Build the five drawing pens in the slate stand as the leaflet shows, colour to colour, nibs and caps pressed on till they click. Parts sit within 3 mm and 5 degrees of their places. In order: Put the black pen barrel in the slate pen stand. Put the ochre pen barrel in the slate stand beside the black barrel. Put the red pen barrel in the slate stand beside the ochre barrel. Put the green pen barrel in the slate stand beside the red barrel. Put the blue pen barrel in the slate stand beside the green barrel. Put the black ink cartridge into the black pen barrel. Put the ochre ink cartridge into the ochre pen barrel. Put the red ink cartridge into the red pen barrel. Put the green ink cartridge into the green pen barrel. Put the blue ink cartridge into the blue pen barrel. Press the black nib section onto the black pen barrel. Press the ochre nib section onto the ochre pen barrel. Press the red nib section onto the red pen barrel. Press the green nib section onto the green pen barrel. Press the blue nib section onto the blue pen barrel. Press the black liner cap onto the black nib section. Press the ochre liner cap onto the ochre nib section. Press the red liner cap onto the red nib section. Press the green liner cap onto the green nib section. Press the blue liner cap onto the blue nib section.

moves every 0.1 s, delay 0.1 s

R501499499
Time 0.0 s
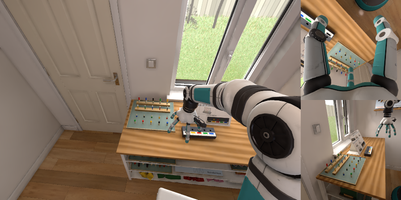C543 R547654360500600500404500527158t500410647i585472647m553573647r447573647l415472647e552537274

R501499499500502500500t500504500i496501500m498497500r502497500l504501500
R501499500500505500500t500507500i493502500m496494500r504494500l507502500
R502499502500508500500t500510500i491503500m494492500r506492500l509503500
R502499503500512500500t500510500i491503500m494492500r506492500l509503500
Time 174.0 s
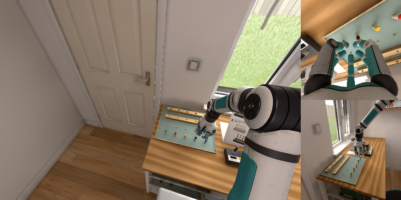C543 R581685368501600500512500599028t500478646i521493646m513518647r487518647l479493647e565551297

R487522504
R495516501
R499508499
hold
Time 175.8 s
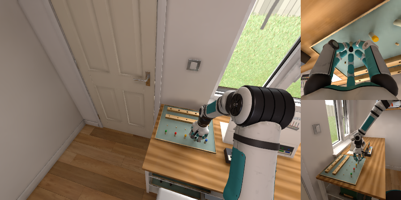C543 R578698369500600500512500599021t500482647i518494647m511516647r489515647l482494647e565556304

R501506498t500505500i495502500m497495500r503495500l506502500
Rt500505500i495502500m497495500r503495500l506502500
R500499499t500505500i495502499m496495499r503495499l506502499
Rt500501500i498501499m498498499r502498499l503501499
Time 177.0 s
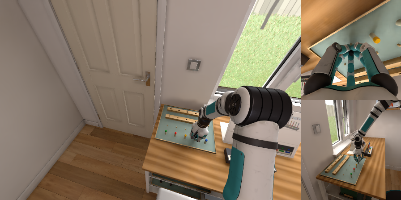C543 R578696369500600500512500599009t500488647i512496646m508510647r493510647l489496647e565556304

R505461496i492503495r506493495
R512456493t500505497l509503495
R519455490i492502496m494493495
R526459486r505493496l508503496
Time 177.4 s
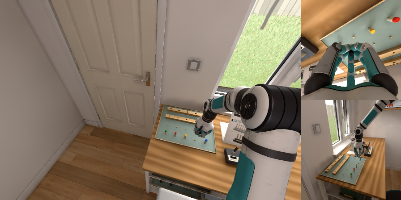C543 R583678367500600500512500599009t500488646i513496646m508510647r493510647l489496647e565547293

R532465482
R537472480
R541477479
R543483477
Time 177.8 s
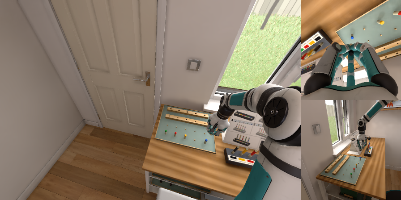C543 R598665359500600500512500599009t500488646i513496647m508510647r493510647l489496647e568542282

R544488476
R545492476
R545494477
R539496479
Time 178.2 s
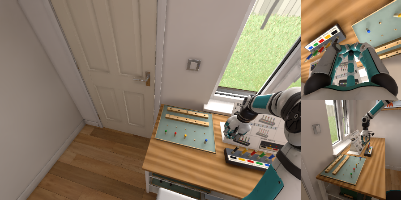C543 R618661349500600500512500599009t500488646i513496647m508510647r493510647l489496647e574541278

R532498482
R523499487
R515499491
R508499495
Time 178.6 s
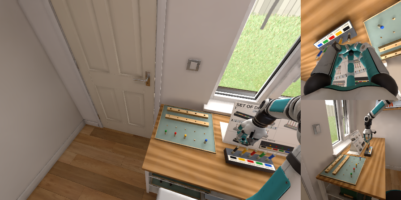C543 R629661344500600500512500599009t500488646i513496647m508510647r493510647l489496647e577542276

hold
hold
hold
hold
hold
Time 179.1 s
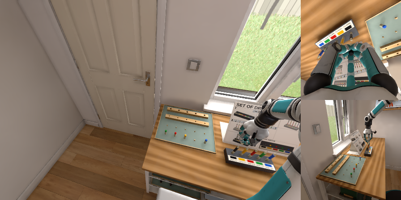C543 R630661344500600500512500599009t500488646i513496647m508510647r493510647l489496647e578542276

R499500499
hold
R499499499
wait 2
R500508500t500507496i491503494m494491494r506492494l510504494
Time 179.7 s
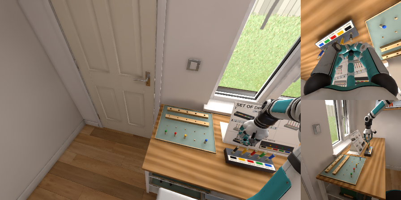C543 R629661343500600500512500599009t500488646i513496647m508510647r493510647l489496647e578542276

R500516500t500510494i486505491m491487491r509488491l514506491
R500520500i485505491r510487490l515506490
R500518499t500510494
R500516498m490487491l515505491
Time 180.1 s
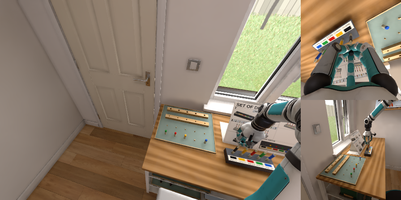C543 R629669344500600500512500599008t500488646i512496646m508510647r493510646l489497646e580544280

R500512499
R500510499
R500508499
R500506499
